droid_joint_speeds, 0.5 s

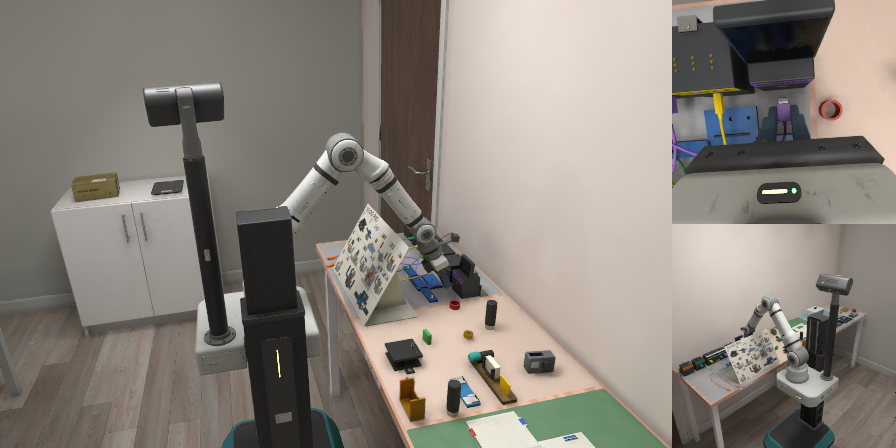R joints 91 35 109 1 12 -2, 55 -598 51, 0 -40 -91, -100 -1 0, 18. Torso joints 453. Base. Camera -1306 59 900, 90 -19 -39, -22 -98 -3

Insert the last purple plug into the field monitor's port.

[0.00, 0.04, -0.09, 0.00, 0.05, -0.01, 1.00, 0.000, 0.000, 0.000, 0.000]
